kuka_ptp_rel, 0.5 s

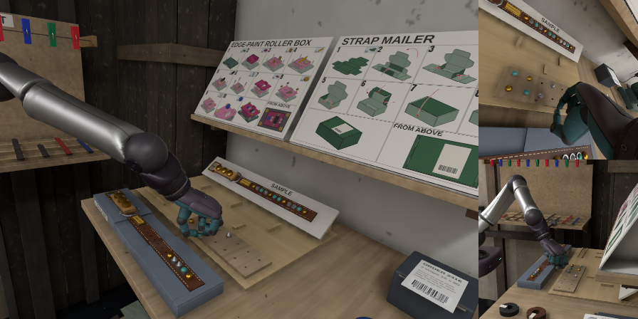R joints -35 43 -79 105 -107 -43 132, 544 -181 43, 0 0 -100, 90 -43 0, 3, tips 18 33 107, 18 57 108, 6 44 64, -10 41 58, -21 41 52. Torso joints 566. Base. Camera 207 -605 402, 69 66 -30, 71 -70 8

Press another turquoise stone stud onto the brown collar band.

PTP_REL {A1 -8.72, A2 -5.29, A3 -7.09, A4 10.13, A5 -0.34, A6 2.95, A7 -5.45}
GRIP(0.0)
SET_thumb({thumb_x 0.1, thumb_y 3.7, thumb_z -2.4})
SET_index({index_x 0.1, index_y -2.5, index_z -2.1})
SET_middle({middle_x 0.0, middle_y -0.1, middle_z -1.1})
SET_ring({ring_x 0.2, ring_y 1.0, ring_z -1.1})
SET_little({little_x -0.4, little_y 1.0, little_z -0.8})
